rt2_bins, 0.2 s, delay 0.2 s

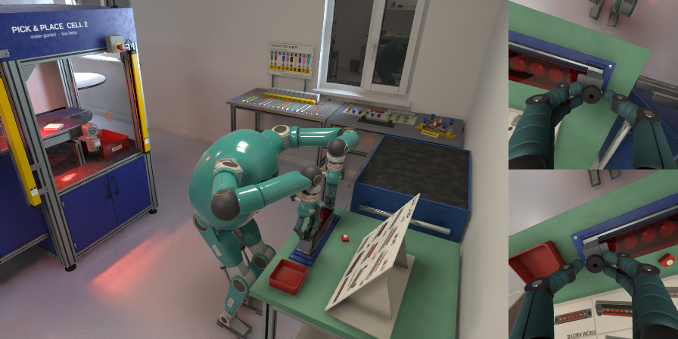R 437 -254 106, 1 0 -100, 28 96 1, 29, tips 0 -23 145, 12 22 147, -12 22 146. L 434 13 104, 1 0 -100, -25 97 0, 29, tips 0 24 146, 12 -23 147, -12 -22 146. Base. Camera 773 -1204 874, -45 77 -46, 86 51 1

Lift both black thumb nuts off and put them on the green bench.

0 128 128 128 128 128 156 217 128 128 128 128 127 128 128 128 128 128 128 128 128 128 156 220 128 127 128 128 128 128 128 128 128 128 128 128
